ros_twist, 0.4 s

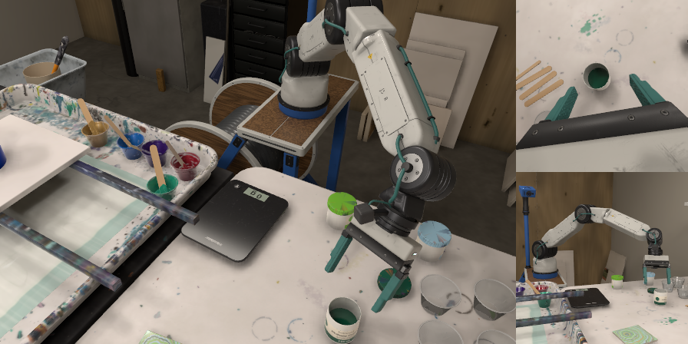R 662 -763 97, -20 -53 -82, -94 35 0, 95. Camera 732 -1235 715, -38 67 -63, 87 49 1

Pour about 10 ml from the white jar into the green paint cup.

twist: {linear: {x: 0.006, y: -0.006, z: -0.007}, angular: {x: -0.01, y: 0.00, z: 0.02}}
gripper: {position: 0.095}
